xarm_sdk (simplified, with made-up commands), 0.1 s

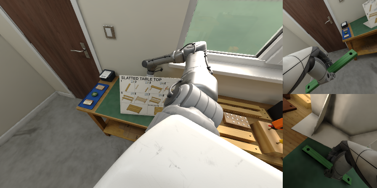R 414 -616 31, 7 -19 -98, -35 91 -20, 34, tips 14 25 134, 25 74 136, 7 76 135, -11 77 131. L 543 400 331, 0 -1 -100, -77 64 0, 19, tips 16 -33 134, 25 -68 135, 7 -67 135, -11 -66 131. Base. Head -53 49. Camera 101 -63 669, 40 -53 -75, -80 -61 0
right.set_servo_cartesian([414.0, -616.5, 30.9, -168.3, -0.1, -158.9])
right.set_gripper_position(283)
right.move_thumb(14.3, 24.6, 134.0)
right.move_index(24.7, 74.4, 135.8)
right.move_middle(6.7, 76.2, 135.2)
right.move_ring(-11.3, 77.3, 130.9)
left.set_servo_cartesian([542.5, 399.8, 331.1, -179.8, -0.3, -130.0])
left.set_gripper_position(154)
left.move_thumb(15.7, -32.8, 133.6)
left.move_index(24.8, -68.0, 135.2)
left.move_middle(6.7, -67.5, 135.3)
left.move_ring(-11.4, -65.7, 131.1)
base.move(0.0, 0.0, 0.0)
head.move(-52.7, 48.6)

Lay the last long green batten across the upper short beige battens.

right.set_servo_cartesian([413.5, -616.9, 17.8, -168.0, -0.1, -158.9])
right.set_gripper_position(161)
right.move_thumb(15.3, 33.6, 134.0)
right.move_index(24.7, 68.4, 134.8)
right.move_middle(6.7, 66.2, 135.2)
right.move_ring(-11.3, 67.3, 130.9)
left.set_servo_cartesian([542.5, 399.8, 331.3, -179.8, -0.3, -130.0])
left.set_gripper_position(33)
left.move_thumb(11.7, -61.8, 122.6)
left.move_index(22.8, -51.1, 129.2)
left.move_middle(6.1, -59.3, 132.3)
left.move_ring(-11.6, -61.0, 129.3)
